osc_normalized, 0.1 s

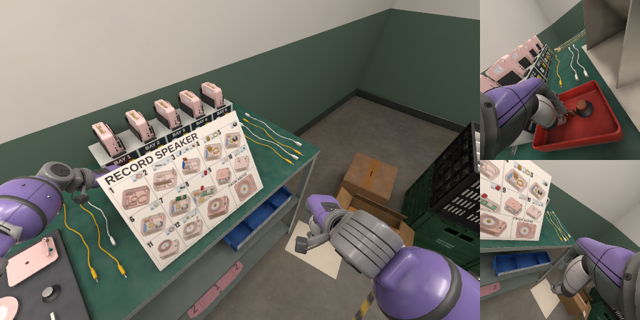R 367 -143 149, 10 0 -99, 99 1 10, 17, tips 15 25 124, 15 69 126, 7 44 74, -10 40 66. L 512 436 36, 11 -5 -99, -89 44 -12, 0, tips 14 -39 124, 24 -53 125, 6 -54 125, -10 -43 56. Base. Head 5 45. Camera 102 7 624, 71 6 -70, 8 -100 0

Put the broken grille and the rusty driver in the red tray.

[0.000, 0.000, 0.000, 0.000, 0.000, 0.000, 0.64, 0.000, 0.000, 0.000, 0.000, 0.000, 0.000, 0.000, 0.000, 0.000, 0.000, 0.000, 0.000, 0.000, 0.000, 0.000, 0.000, 0.000, 0.000, 0.99, 0.000, 0.000, 0.000, 0.002, -0.006, 0.001, 0.000, 0.000, 0.000, 0.000, 0.000, 0.000, 0.000, 0.000, 0.000, 0.000, 0.000]
